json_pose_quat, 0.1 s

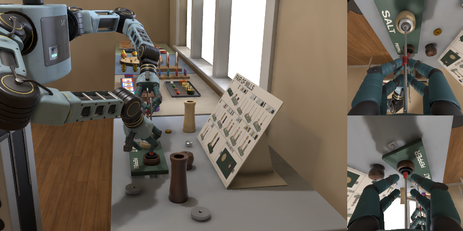R 413 -73 103, 14 63 -76, -98 22 0, 22, tips 18 -19 131, 19 19 131, -19 19 131, -19 -19 131. L 389 84 168, 8 -64 -76, 99 13 0, 7, tips 18 12 130, 19 -12 131, -19 -6 128, -19 6 128. Base. Camera 606 -1130 542, -10 95 -31, 99 11 1
{"right": {"position": [0.413, -0.073, 0.103], "rotation": [0.268, -0.589, 0.732, 0.214], "gripper": 0.022, "thumb": [0.018, -0.019, 0.131], "index": [0.019, 0.019, 0.131], "middle": [-0.019, 0.019, 0.131], "ring": [-0.019, -0.019, 0.131]}, "left": {"position": [0.389, 0.084, 0.168], "rotation": [0.259, 0.619, 0.706, -0.227], "gripper": 0.007, "thumb": [0.018, 0.012, 0.130], "index": [0.019, -0.012, 0.131], "middle": [-0.019, -0.006, 0.128], "ring": [-0.019, 0.006, 0.128]}, "base": [0.000, 0.000, 0.000]}

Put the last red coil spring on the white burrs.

{"right": {"thumb": [0.018, -0.020, 0.131], "middle": [-0.019, 0.018, 0.131]}, "left": {"position": [0.389, 0.084, 0.121], "rotation": [0.259, 0.619, 0.707, -0.225], "gripper": 0.000, "thumb": [0.018, 0.004, 0.127], "index": [0.022, 0.003, 0.124], "middle": [-0.019, 0.000, 0.126], "ring": [-0.019, 0.000, 0.125]}}
